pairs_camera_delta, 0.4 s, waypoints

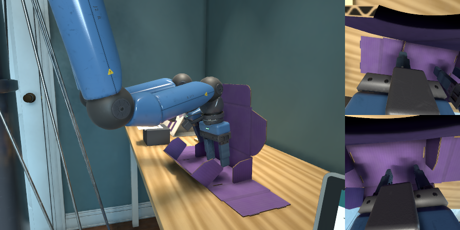R 143 140 742, 14 97 21, 47 12 -88, 60. L 113 89 896, 35 89 28, 34 15 -93, 0. Base. Camera 309, 0 -99 -16

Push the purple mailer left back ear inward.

R: position x=-31 y=-46 z=-37 rotation rx=-3.0 ry=-33.1 rz=-8.3 | L: position x=+0 y=+10 z=+2 rotation rx=-0.3 ry=-0.1 rz=+0.6 | base forward=+0 left=+1 turn_left=+0.0
